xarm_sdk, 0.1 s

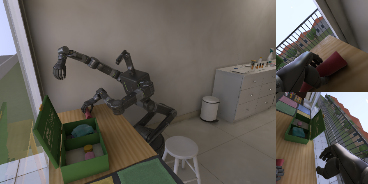R 694 -134 1073, 0 0 -100, 68 74 0, 28, tips 15 26 124, 21 68 126, 4 68 125, -13 69 122, -28 71 109. L 544 -120 728, 23 -5 -97, -95 22 -24, 40, tips 16 -20 124, 21 -75 126, 4 -75 125, -13 -74 122, -28 -72 109. Base. Camera 978 1249 1419, -56 -75 -35, -80 60 -1
right.set_servo_cartesian([694.4, -134.2, 1073.4, -180.0, -0.2, 137.4])
right.set_gripper_position(245)
right.move_thumb(14.8, 25.6, 124.1)
right.move_index(20.9, 68.1, 125.6)
right.move_middle(4.2, 68.4, 125.5)
right.move_ring(-12.6, 68.6, 121.6)
right.move_little(-27.9, 70.6, 109.0)
left.set_servo_cartesian([544.2, -119.5, 728.4, -166.1, 0.0, -103.1])
left.set_gripper_position(357)
left.move_thumb(16.3, -19.8, 124.1)
left.move_index(21.1, -75.2, 125.5)
left.move_middle(4.0, -75.1, 124.9)
left.move_ring(-12.8, -74.1, 121.8)
left.move_little(-27.8, -71.6, 109.2)
base.move(0.0, 0.0, 0.0)

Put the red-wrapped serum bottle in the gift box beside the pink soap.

right.set_servo_cartesian([694.2, -134.1, 1073.5, -179.9, -0.1, 137.4])
right.set_gripper_position(247)
right.move_thumb(14.9, 25.3, 124.2)
right.move_index(20.9, 68.0, 125.6)
right.move_ring(-12.6, 69.0, 121.6)
right.move_little(-27.8, 70.8, 109.0)
left.set_servo_cartesian([544.2, -119.6, 728.3, -166.1, -0.1, -103.1])
left.set_gripper_position(225)
left.move_thumb(16.8, -37.2, 120.3)
left.move_index(20.9, -65.0, 123.9)
left.move_middle(4.0, -71.4, 124.1)
left.move_ring(-12.3, -70.7, 121.7)
left.move_little(-27.8, -71.9, 109.2)
base.move(0.1, 0.0, 0.0)
